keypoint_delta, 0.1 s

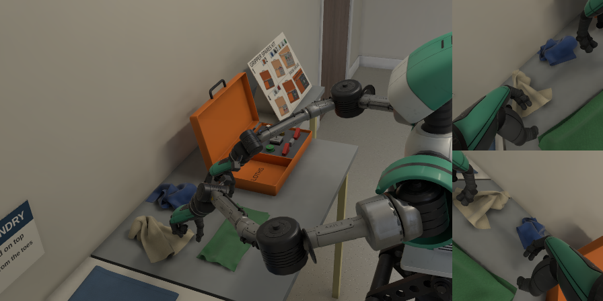R -77 975 1365, 0 100 0, -95 0 32, 41, tips 15 19 124, 23 75 125, 6 75 125, -10 40 66, -22 39 59. L -168 979 1166, 1 100 0, 85 0 -52, 41, tips 15 -19 124, 24 -75 126, 7 -75 125, -10 -40 66, -21 -39 60. Base. Camera 1838, -3 51 86, 100 6 0

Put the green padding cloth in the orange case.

R502499496511500503489500495t500495500i500505500m500505500r500500500l500500500 L515499495504500488494500512t500505500i500495500m500495500r500500500l500500500 B500500500
